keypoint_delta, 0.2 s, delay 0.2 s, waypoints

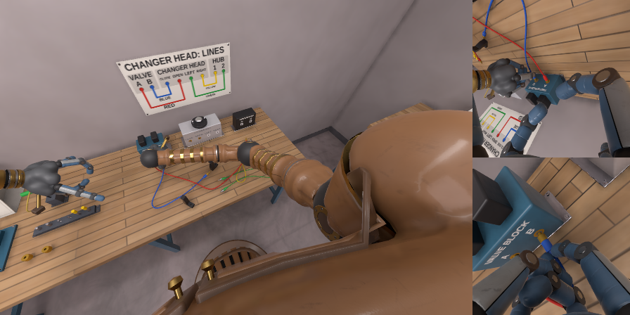R -435 751 551, -29 75 60, 32 67 -67, 0, tips 0 26 139, 10 3 178, 0 -22 98, -11 4 178. L -622 597 327, 40 78 48, -50 62 -60, 26, tips 0 23 163, 146 0 157, 0 -23 163, -146 0 158. Base. Camera 808, 0 81 58, 100 0 0

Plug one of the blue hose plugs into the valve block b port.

R496499513498499501498500501t500508486i485491491m500499506r513495493 L500501502497503496502497501t500501500i500500501m500499500r500500500 B501500500
